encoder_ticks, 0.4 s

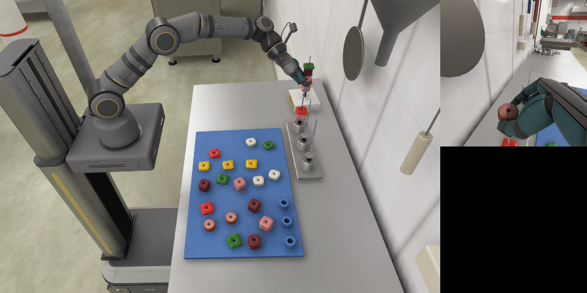R joints -21 47 -3 58 126 -63 -34, 687 71 228, 67 0 -74, -1 -100 0, 16, tips 13 20 104, 13 58 105, 5 38 53. Torso joints 578. Base. Camera 463 -767 794, -6 70 -71, 100 1 -7
1806,2580,2016,2706,3479,1328,1656,16,13,20,104,13,58,105,5,38,53,578,0,0,2048

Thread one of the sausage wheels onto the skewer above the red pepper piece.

1778,2631,1967,2760,3472,1400,1746,1,12,28,103,13,51,104,5,37,54,577,0,0,2048
